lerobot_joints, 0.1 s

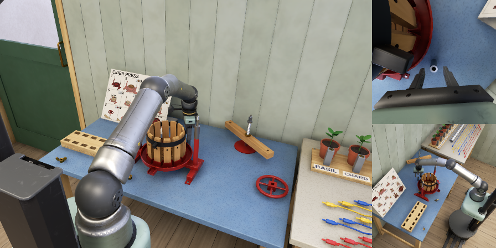R joints -6 63 -5 57 5 60 -119, 726 40 83, 0 0 -100, 87 50 0, 46. Torso joints 505. Base. Camera -347 -399 832, 79 34 -51, 40 -92 2
{"j1.pos": -5.8, "j2.pos": 63.3, "j3.pos": -5.2, "j4.pos": 56.7, "j5.pos": 5.1, "j6.pos": 60.2, "j7.pos": -119.0, "grip.pos": 42, "t1.pos": 504.9, "forward.pos": 0.0, "left.pos": 0.0, "turn_left.pos": 0.0}

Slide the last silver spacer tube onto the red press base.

{"j1.pos": -5.6, "j2.pos": 65.2, "j3.pos": -4.9, "j4.pos": 56.6, "j5.pos": 4.9, "j6.pos": 58.5, "j7.pos": -119.0, "grip.pos": 42, "t1.pos": 504.9, "forward.pos": 0.0, "left.pos": 0.0, "turn_left.pos": 0.0}
